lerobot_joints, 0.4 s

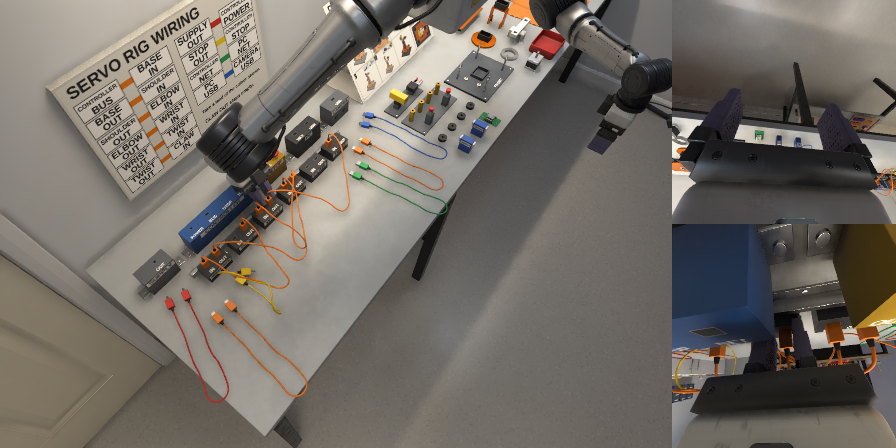R joints -28 54 -102 80 -73 -72 153, -202 -410 832, 48 0 -88, 0 100 0, 22. L joints 11 25 -32 105 27 -99 36, 403 198 944, 0 0 -100, 0 -100 0, 94. Torso joints 570. Base. Camera 340 -798 1760, -32 40 -86, 79 62 0
{"right_j1.pos": -28.4, "right_j2.pos": 54.0, "right_j3.pos": -102.4, "right_j4.pos": 80.0, "right_j5.pos": -73.4, "right_j6.pos": -72.3, "right_j7.pos": 153.3, "right_grip.pos": 23, "left_j1.pos": 10.6, "left_j2.pos": 24.7, "left_j3.pos": -32.3, "left_j4.pos": 104.6, "left_j5.pos": 26.8, "left_j6.pos": -99.3, "left_j7.pos": 35.6, "left_grip.pos": 100, "t1.pos": 570.4, "forward.pos": 0.0, "left.pos": 0.0, "turn_left.pos": 0.0}

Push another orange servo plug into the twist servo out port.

{"right_j1.pos": -28.1, "right_j2.pos": 61.4, "right_j3.pos": -102.9, "right_j4.pos": 93.2, "right_j5.pos": -68.3, "right_j6.pos": -67.9, "right_j7.pos": 145.1, "right_grip.pos": 23, "left_j1.pos": 10.6, "left_j2.pos": 24.7, "left_j3.pos": -32.3, "left_j4.pos": 104.5, "left_j5.pos": 26.8, "left_j6.pos": -99.3, "left_j7.pos": 35.6, "left_grip.pos": 100, "t1.pos": 570.5, "forward.pos": 0.0, "left.pos": -0.2, "turn_left.pos": 0.0}
